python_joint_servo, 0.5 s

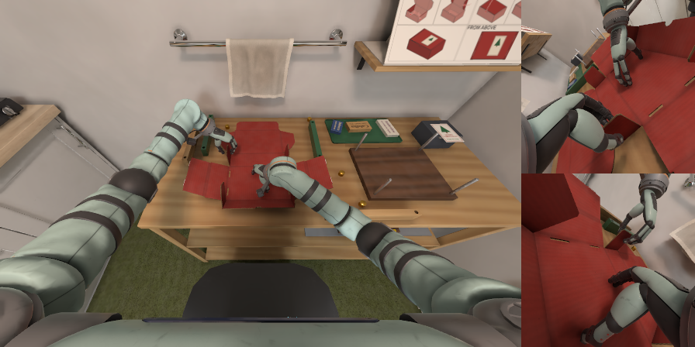R joints 35 16 -42 95 42 -81 47, 475 1 13, 2 1 -100, 85 53 3, 81, tips 14 -8 102, 18 89 104, 3 92 105. L joints 58 21 -20 47 100 -98 -42, 588 135 62, 0 0 -100, -9 100 0, 20, tips 13 -22 104, 18 -56 105, 3 -54 106. Torso joints 286. Base. Head 0 50. Camera 108 0 584, 58 0 -82, 0 -100 0
right.servo_j([0.619, 0.283, -0.742, 1.659, 0.724, -1.414, 0.816])
right.gripper.move(0.081)
right.move_thumb(0.014, -0.008, 0.102)
right.move_index(0.018, 0.089, 0.104)
right.move_middle(0.003, 0.092, 0.105)
left.servo_j([1.012, 0.373, -0.347, 0.824, 1.746, -1.709, -0.726])
left.gripper.move(0.020)
left.move_thumb(0.013, -0.022, 0.104)
left.move_index(0.018, -0.056, 0.105)
left.move_middle(0.003, -0.054, 0.106)
torso.move(0.286)
base.move(0.000, 0.000, 0.000)
head.move(0.001, 0.872)

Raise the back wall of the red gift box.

right.servo_j([0.613, 0.281, -0.748, 1.633, 0.712, -1.386, 0.808])
right.move_thumb(0.016, -0.006, 0.103)
right.move_index(0.018, 0.089, 0.105)
right.move_middle(0.003, 0.088, 0.106)
left.servo_j([1.015, 0.370, -0.347, 0.812, 1.742, -1.704, -0.735])
left.gripper.move(0.005)
left.move_thumb(0.013, -0.029, 0.104)
left.move_index(0.018, -0.047, 0.105)
left.move_middle(0.003, -0.043, 0.105)
